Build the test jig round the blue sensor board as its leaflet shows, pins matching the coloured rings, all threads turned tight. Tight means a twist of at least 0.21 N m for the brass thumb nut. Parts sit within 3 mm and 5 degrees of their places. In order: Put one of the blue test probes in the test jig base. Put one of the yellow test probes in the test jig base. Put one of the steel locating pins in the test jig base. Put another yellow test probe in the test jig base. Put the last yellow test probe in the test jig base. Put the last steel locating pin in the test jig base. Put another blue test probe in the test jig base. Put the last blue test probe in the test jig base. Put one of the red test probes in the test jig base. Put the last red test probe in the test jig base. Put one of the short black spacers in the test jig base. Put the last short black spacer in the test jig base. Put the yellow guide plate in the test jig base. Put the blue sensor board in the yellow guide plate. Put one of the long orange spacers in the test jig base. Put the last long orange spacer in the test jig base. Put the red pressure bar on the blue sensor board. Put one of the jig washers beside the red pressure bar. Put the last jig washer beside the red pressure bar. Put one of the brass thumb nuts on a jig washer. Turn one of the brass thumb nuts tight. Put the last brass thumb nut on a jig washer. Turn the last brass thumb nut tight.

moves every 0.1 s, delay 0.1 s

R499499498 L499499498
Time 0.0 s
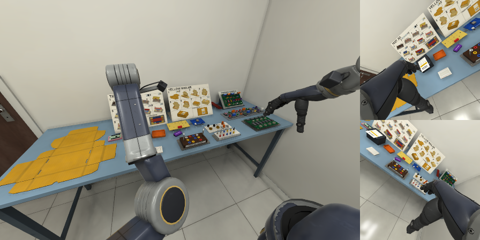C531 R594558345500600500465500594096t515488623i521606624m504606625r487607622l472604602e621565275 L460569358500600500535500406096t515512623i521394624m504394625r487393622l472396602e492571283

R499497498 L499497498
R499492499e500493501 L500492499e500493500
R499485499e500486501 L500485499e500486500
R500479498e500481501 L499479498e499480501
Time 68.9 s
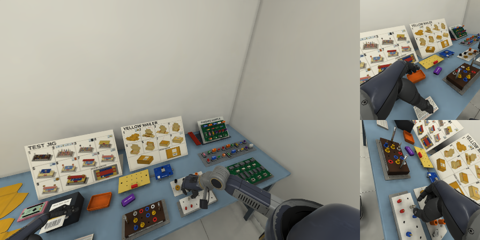C531 R514661332500600500411500545010t515529624i516564626m506544574r490540566l478539560e604611281 L399642292553583519506519402096t515512623i521394624m504394625r487393622l472396602e413626195

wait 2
R500508499
R500517499500501500500t500505500i500496500
R501519499i500495500
R501515499t500505500i500494500
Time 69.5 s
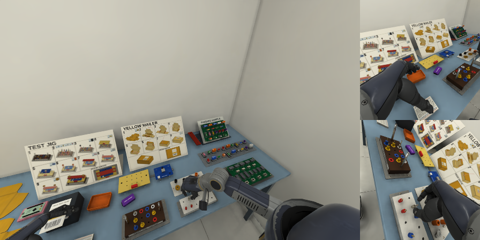C531 R514665332500600500411500546009t515530624i516564626m506544574r490540566l478539560e603613280 L399642292553583519506519402096t515512623i521394624m504394625r487393622l472396602e413626195

R501508499t500505500i501494500
Ri501494500
R500500499i501494500
Rt500503498i500495498r500500499
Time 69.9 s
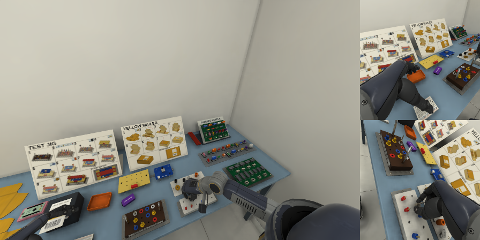C531 R514669332500600500411500546000t515535625i516558626m506544574r490540566l478539560e602614279 L399642292553583519506519402096t515512623i521394624m504394625r487393622l472396602e413626195

Rt500507497i501492496m500500497r500500497l501500497
Rt501508497i501494497
Rt501510498i501493498m500500497r500500497
Rt501509498m500500497r500500497l501500498
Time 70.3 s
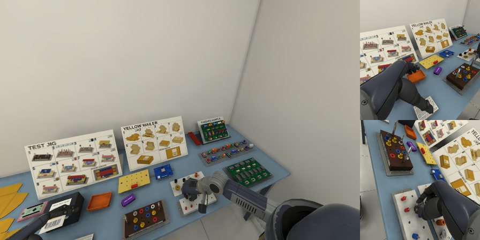C531 R514669332500600500411500546000t515536624i516556625m506544572r490540564l479539557e602614279 L399642292553583519506519402096t515512623i521394624m504394625r487393622l472396602e413626195

Ri501491497m500500497l500500498
R501493499t501507498m500500497r500500497l500500498
R501487500m500500497l500500498
R500484500
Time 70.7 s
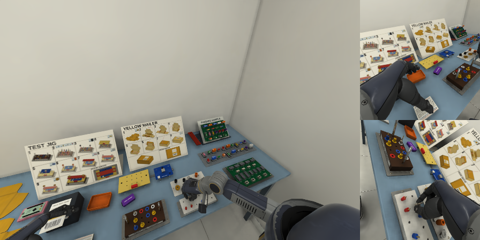C531 R514668332500600500411500546000t515536624i516556626m506544568r490540561l479539555e603614279 L399642292553583519506519402096t515512623i521394624m504394625r487393622l472396602e413626195

R498483498m500500497r500501498l500501498
R490482497
R481483495500499500500
R478488495500493501500r500501499l500501499
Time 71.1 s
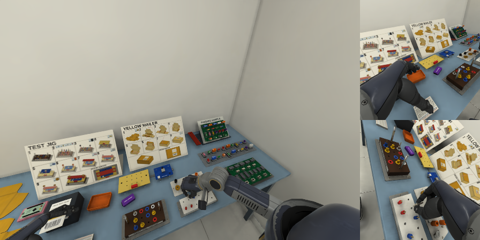C531 R512661332500600500411500546000t515536624i516556626m507544565r490541558l478540553e602613282 L399642292553583519506519402096t515512623i521394624m504394625r487393622l472396602e413626195

R479493496500486501500
R479496495500484500500
R478497494500483500500
R475498494500483500500
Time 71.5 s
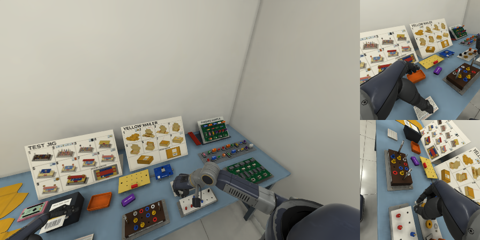C531 R502657330500600500405500530000t515536624i516556626m507544565r490542557l478541552e598612292 L399642292553583519506519402096t515512623i521394624m504394625r487393622l472396602e413626195

R473499494500483500500
R471499494500483501500
R471499494500483501500e476494527
R473500493500483500500e475493526
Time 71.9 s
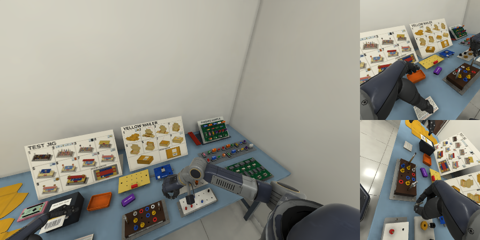C531 R490656327500600500400500504000t515536624i516556626m507544565r490542557l478541552e589610304 L399642292553583519506519402096t515512623i521394624m504394625r487393622l472396602e413626195

R475501494500483500500e474495522
R477501495501483501500e475496519
R479501495501484501500
R478502494500488500500
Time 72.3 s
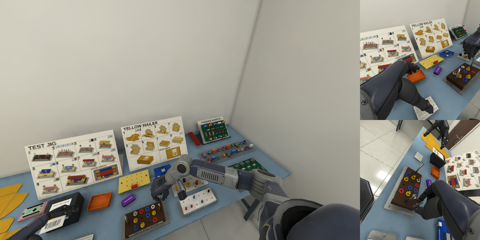C531 R478657325500600500403500477000t515536624i516556626m507544565r490542557l478541552e578607315 L399642292553583519506519402096t515512623i521394624m504394625r487393622l472396602e413626195

R478504494500493500500
R484509496500497501500
R492512498500499501500
R498508499
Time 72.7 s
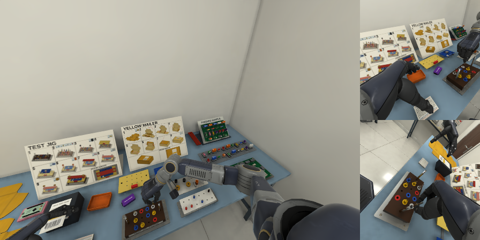C531 R469659323500600500406500465000t515536624i516556626m507544565r490542557l478541552e568607319 L399642292553583519506519402096t515512623i521394624m504394625r487393622l472396602e413626195

hold
hold
R501499499
R501500499
R501502500
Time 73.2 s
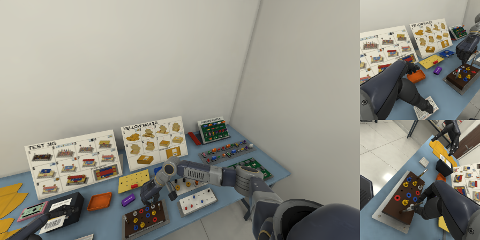C531 R468662323500600500406499465000t515536624i516556626m507544565r490542557l478541552e567608319 L399642292553583519506519402096t515512623i521394624m504394625r487393622l472396602e413626195

R501505500
R501506499
R501507499
R501508500
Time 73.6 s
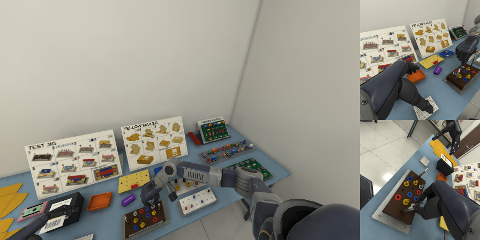C531 R468664323500600500406499465000t515536624i516556626m507544565r490542557l478541552e567609318 L399642292553583519506519402096t515512623i521394624m504394625r487393622l472396602e413626195

R501508499
hold
hold
hold
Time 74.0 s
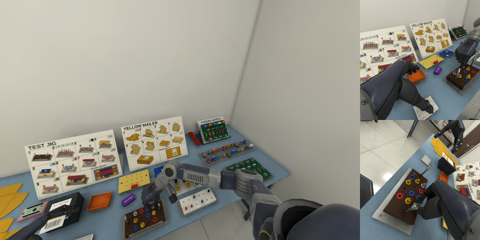C531 R468667323500600500406499465000t515536624i516556626m507544565r490542557l478541552e567611317 L399642292553583519506519402096t515512623i521394624m504394625r487393622l472396602e413626195

R501500500t500504499i500496499
Rt500499500i500499500
Rt500498500i500501500
Rt500497500i500502500
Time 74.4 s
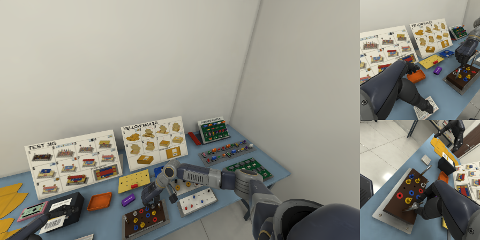C531 R468667323500600500406499465000t515535625i516557626m507544565r490542557l478541552e567611317 L399642292553583519506519402096t515512623i521394624m504394625r487393622l472396602e413626195

Rt500497500i499504500
Rt500495500i499507500m500500502r500500502l500500502
Rt500497500r500498503l501498503
Rm500499507r500499506l501497503
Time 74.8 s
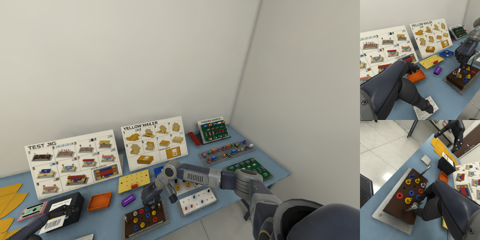C531 R468667323499600500406499465006t515531625i515561626m507544565r490542558l478541552e567611317 L399642292553583519506519402096t515512623i521394624m504394625r487393622l472396602e413626195

Ri500501500l501498503
Rm500500505r500500504l500499503
R501495499e500494504
R501486499m500500502r500500502l500500502
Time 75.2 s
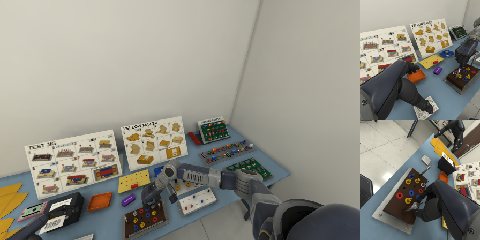C531 R468667323499600500406499465009t515530625i515564626m507543572r490540564l479538557e567611317 L399642292553583519506519402096t515512623i521394624m504394625r487393622l472396602e413626195

R502479499
R505475500
R511477502500503500500l500501501
R520484504500508500500
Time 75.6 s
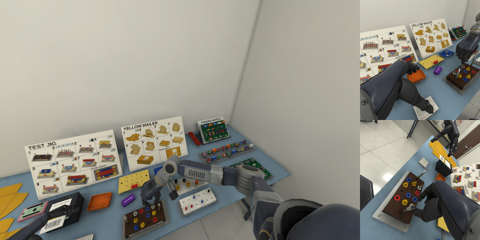C531 R469659323499600500406499465009t515529625i515564626m507543574r490540566l478538558e568607319 L399642292553583519506519402096t515512623i521394624m504394625r487393622l472396602e413626195

R528491505500513500500
R533496505500516500500e533500483
R536498507500518500500
R539499508500518499500
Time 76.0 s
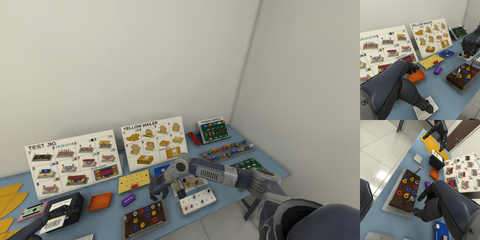C531 R480654325499600500402499482009t515529625i515564626m507543574r490540566l478539559e580607314 L399642292553583519506519402096t515512623i521394624m504394625r487393622l472396602e413626195

R539500508499517499500
R539500507499517500500
R537500507500518500500
R534501507500518499500e522500471
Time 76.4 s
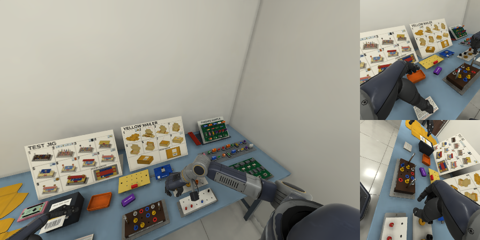C531 R497654329499600499400500510009t515529625i515564626m507543574r490540566l478539559e595608300 L399642292553583519506519402096t515512623i521394624m504394625r487393622l472396602e413626195

R530502506500518499500t500499500i500501500e517499474
R527502505500518499500
R526504505500515500500
R528507505500509500500
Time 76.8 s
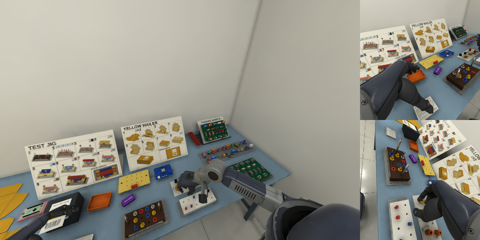C531 R511655333500600500407500537010t515529625i515565626m507543574r490540566l478539559e603609287 L399642292553583519506519402096t515512623i521394624m504394625r487393622l472396602e413626195

R524511504500505499500
R515514503
R507512501
R503506500
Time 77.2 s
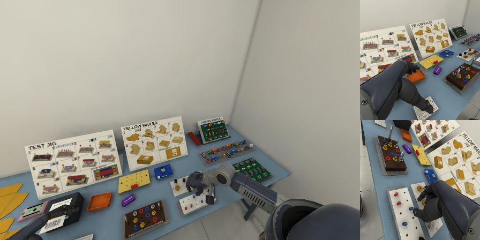C531 R520660335500600500411500546010t515528625i515565626m507543574r490540566l478539559e606609279 L398642292553583519506519402096t515512623i521394624m504394625r487393622l472396602e413626195

hold
hold
R500508499
R500516499501500501500t500505500i500494500
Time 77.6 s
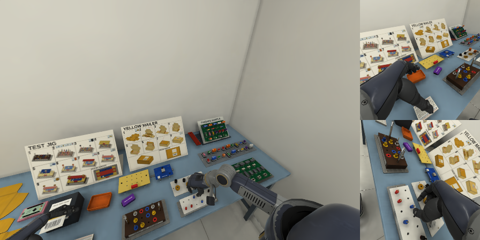C531 R521661335501600499411501546010t515528625i515565626m507543574r490540566l478539559e606609278 L399642292553583519506519402096t515512623i521394624m504394625r487393622l472396602e413626195

R500518499t500506500i500493500
R500515499t500506500i501493500
R501508499t500505500i501493500
R501502499t500505500i501493500
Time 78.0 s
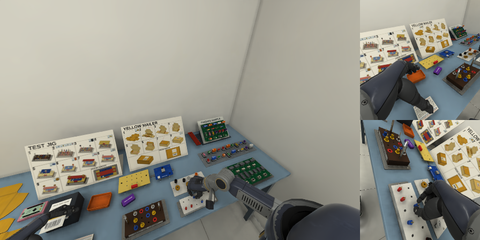C531 R521668335500600500411500546002t515534625i516559626m507543574r490540566l478539559e605612276 L399642292553583519506519402096t515512623i521394624m504394625r487393622l472396602e413626195

Rt500501500i500496499
Rt500505498i501493497m500500499r500500499
Rt501509497i501492497m500500497r500500497l501500497
Rt501511496i501495497
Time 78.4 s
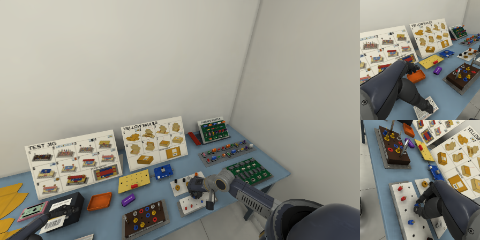C531 R521669335500600500411499546000t515533625i516554626m507543574r490540566l478539559e605612276 L399642292553583519506519402096t515512623i521394624m504394625r487393622l472396602e413626195

Rt501509497m500500497r500500497
Ri501494497m500500497r500500497l501500498
R500499499
R500493499i501492497m500500497r500500497l500500498
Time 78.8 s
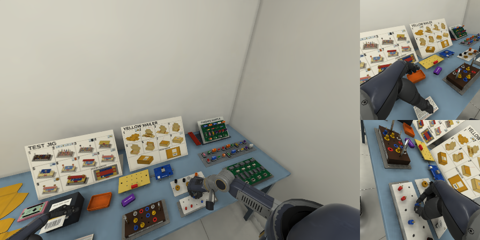C531 R521669335500600500411500546000t515536624i516556626m507543570r490540562l479539556e605612276 L399642292553583519506519402096t515512623i521394624m504394625r487393622l472396602e413626195

R500487499
R500484499m500500497r499501498l500501498
R499482499
R496477498
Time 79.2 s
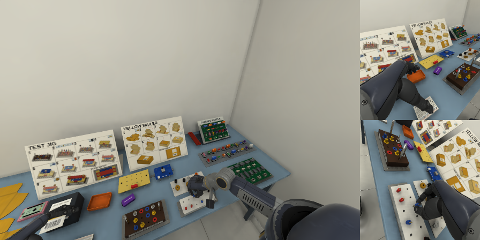C531 R521665335500600500411500546000t515536624i516556626m507543567r490540559l479540554e606611276 L399642292553583519506519402096t515512623i521394624m504394625r487393622l472396602e413626195

R490471497i501492498m500501499r500501499l500501499
R478470494500501500500
R465473491500504500500
R457480489500507500500
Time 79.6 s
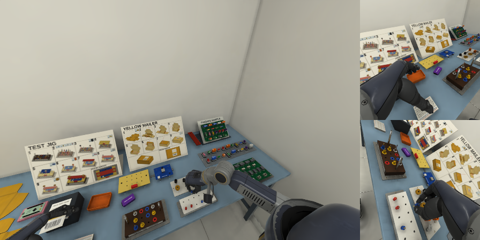C531 R515653334500600500411500546000t515536624i516556626m507544565r490541558l478541552e605610282 L398642292553583519506519402096t515512623i521394624m504394625r487393622l472396602e413626195

R454487489500509500500e466516533
R452493488500509500500e460517532
R451497487500508500500e455517528
R452501487500509500500e451515524
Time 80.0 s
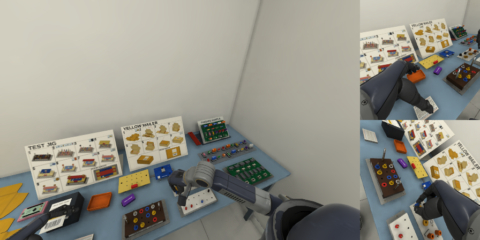C531 R495647329500600500418500557000t515536624i516556626m507544565r490541558l478541552e590616296 L399642292553583519506519402096t515512623i521394624m504394625r487393622l472396602e413626195

R452504488500509500500e450513521
R453509488501509501500e450510517
R455514488501508501500
R464521490500505501500
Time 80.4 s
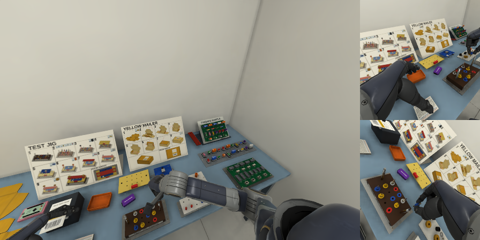C531 R474649324500600500426500568000t515536624i516556626m507544565r490541558l478541552e568622305 L399642292553583519506519402096t515512623i521394624m504394625r487393622l472396602e413626195

R475526492
R488524496
R497518498
R501509499
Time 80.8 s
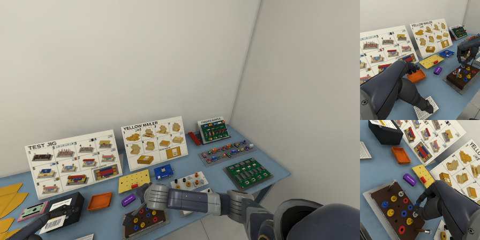C531 R462659321500600500429500571000t515536624i516556626m507544565r490541558l478541552e558625305 L399642292553583519506519402096t515512623i521394624m504394625r487393622l472396602e413626195

hold
R501500500
hold
hold
R502502499
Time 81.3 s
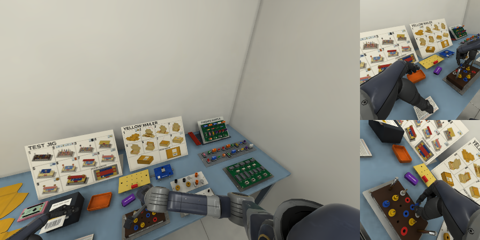C531 R462662321500600500429500571000t515536624i516556626m507544565r490541558l478541552e559626303 L399642292553583519506519402096t515512623i521394624m504394625r487393622l472396602e413626195

R502505499
R501507500e501499501
R501507500
R501507499
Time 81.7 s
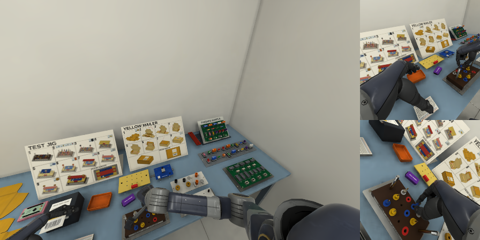C531 R462664321500600500429500571000t515536624i516556626m507544565r490541558l478541552e559626303 L399642292553583519506519402096t515512623i521394624m504394625r487393622l472396602e413626195

R501508498
R501505499
hold
hold
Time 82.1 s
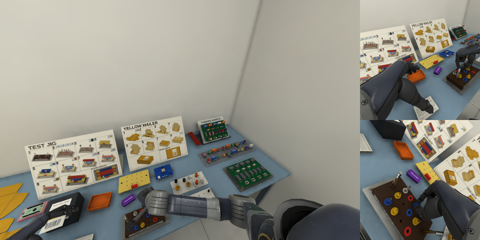C531 R462667321500600500429500571000t515536624i516556626m507544565r490541558l478541552e559627302 L399642292553583519506519402096t515512623i521394624m504394625r487393622l472396602e413626195

Rt501505499i501494498r500501500
R501500499t500502499i500498499
Rt500499500i500501500r500499500
Rt500498500i500502500r500499500
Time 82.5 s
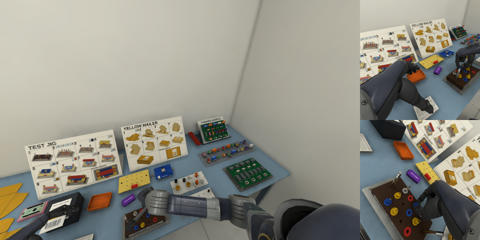C531 R462667321500600500429500571000t515535624i516556626m507544565r490542558l478541552e559627302 L399642292553583519506519402096t515512623i521394624m504394625r487393622l472396602e413626195

Rt500497500i500503500
Rt500496500i499504500
Rt500495500i499507500m500499503r500500502l500499503
Rt500498500m500498504l500499504
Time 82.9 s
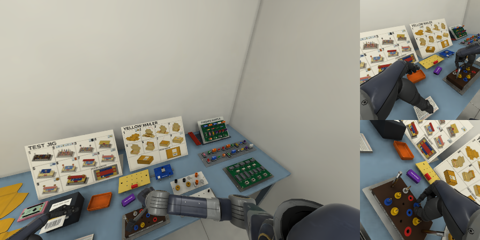C531 R462667321500600500429500571005t515532624i516559626m507544565r490541558l478541552e559627302 L399642292553583519506519402096t515512623i521394624m504394625r487393622l472396602e413626195

Ri500503499m500498505r500499506l500499503
Rm500498504
R501498500m499500502r500500504l500500502
R501491500m499500502r500500502
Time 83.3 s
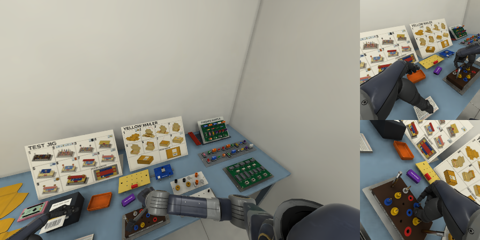C531 R462667321500600500429500571008t515530624i515564625m507542570r490540563l478540556e559627302 L399642292553583519506519402096t515512623i521394624m504394625r487393622l472396602e413626195

R502481499r500500502
R503471499m500501502l501500502
R507465500500499500500e499490514
R519465502500496499500e512488512
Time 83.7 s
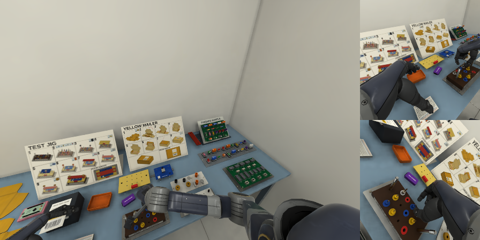C531 R462659321499600500429500571008t515530624i515564625m506542572r490540566l478540558e559626304 L399642292553583519506519402096t515512623i521394624m504394625r487393622l472396602e413626195

R532469503500492499500t501501500m500501501l500499501e527489504
R543481504500488500500t501506499i501496499m500501500r500500499l500499499e543492492
R550494505500487500500t500501500i500499500m500501501r499500500l500499500e554493481
R553499506500487500500t500498500m500500501e556489476
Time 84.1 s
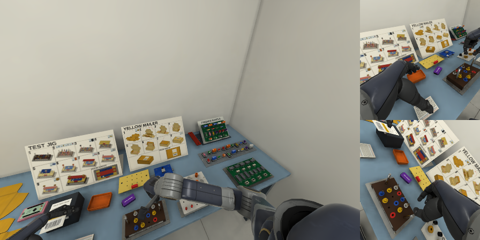C531 R475647322500600500422500562007t515531624i516564625m506543573r490540566l479539559e570621305 L399642292553583519506519402096t515512623i521394624m504394625r487393622l472396602e413626195

R552500506500486500500i499502501r500500501e554482475
R552500506500486500500
R552501506500486500500
R552503506500485499500
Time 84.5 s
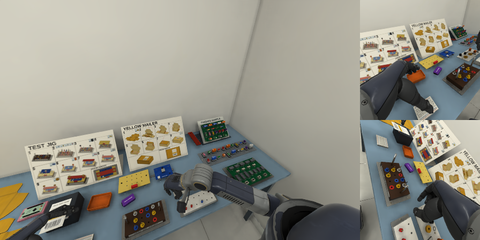C531 R497647325499600501410499544009t515530624i515564626m506543574r490540566l479539559e594614294 L399642292553583519506519402096t515512623i521394624m504394625r487393622l472396602e413626195

R550505506500484499500
R545508505499485500500
R540512504499487500500
R534519503500492500500
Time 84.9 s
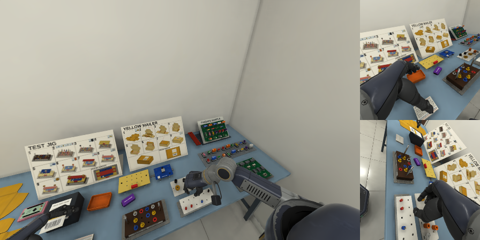C531 R519649328500600501403499523009t515529624i515565626m506543574r490540566l479539559e609603282 L399642292553583519506519402096t515512623i521394624m504394625r487393622l472396602e413626195

R527524503
R516523501
R506518500
R501510499
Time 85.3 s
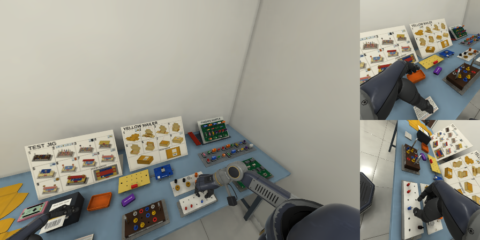C531 R530659330499600501401499516009t515529624i515565626m506543574r490540566l479539559e611604273 L398642292553583519506519402096t515512623i521394624m504394625r487393622l472396602e413626195

R500503499500500499500
R500500499
hold
R500501499
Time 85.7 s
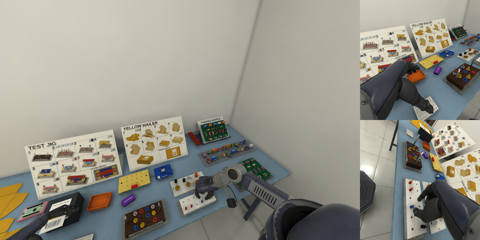C531 R531661329500600500401500516009t515529624i515565626m506543574r490540566l479539559e611605273 L399642292553583519506519402096t515512623i521394624m504394625r487393622l472396602e413626195

R500508499
R500515499t500504500i500495500
R501517499i501494500
R501515499t500504501i501494500
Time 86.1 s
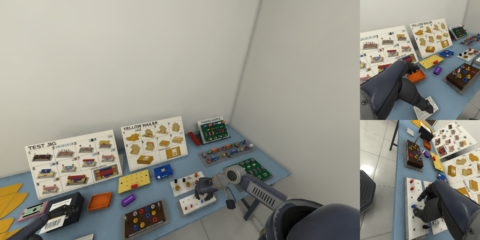C531 R531665329500600500401500516008t515530624i515564626m506543574r490540566l479539559e610606273 L399642292553583519506519402096t515512623i521394624m504394625r487393622l472396602e413626195

R500509499t500503501i501494500
R500502500500499500500t500504500i501494500
Rt500506500i501494500
Rt500505498i500496498
